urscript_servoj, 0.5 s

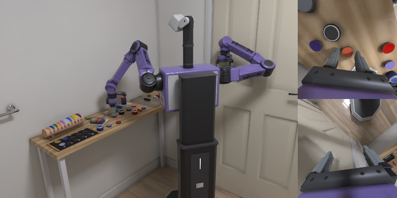R joints 78 95 135 129 -5 -151 102, 321 -368 279, 0 0 -100, 0 100 0, 94. L joints 131 -2 -40 118 68 -43 15, 370 459 30, 0 0 -100, -99 13 0, 48. Torso joints 754. Base. Camera -1455 510 756, 93 -16 -33, -19 -98 -5
servoj([1.3546, 1.6593, 2.3516, 2.2491, -0.0863, -2.6321, 1.7727]) # right
rq_move(0) # right
servoj([2.2935, -0.0422, -0.7039, 2.0521, 1.1939, -0.7537, 0.2599]) # left
rq_move(124) # left
set_torso([0.754])
set_base([0.000, 0.000, 0.0000])

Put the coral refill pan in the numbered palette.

servoj([1.3535, 1.6568, 2.3529, 2.2490, -0.0846, -2.6349, 1.7771]) # right
servoj([2.2716, -0.0200, -0.6886, 2.0398, 1.2015, -0.7277, 0.2399]) # left
rq_move(173) # left
set_base([0.000, 0.000, 0.0003])
